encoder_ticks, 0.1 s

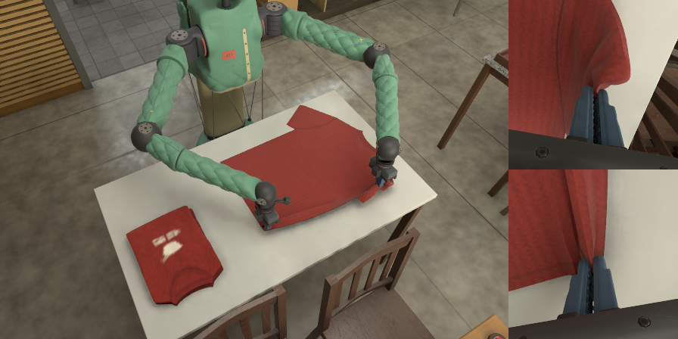R joints 90 39 -99 81 -94 76 -48, 942 -250 41, 12 0 -99, 99 3 12, 4. L joints 91 33 -96 69 88 -79 -52, 1009 243 93, 13 1 -99, 99 2 13, 3. Torso joints 568. Base. Camera 1572 -616 1430, -53 26 -81, 46 89 -1
3072,2493,925,2974,978,2909,1499,4,3089,2422,958,2835,3044,1145,1458,3,568,0,0,2048

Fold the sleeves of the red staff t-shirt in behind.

3080,2514,925,3018,950,2891,1528,2,3105,2469,967,2932,3020,1151,1511,2,567,0,0,2048
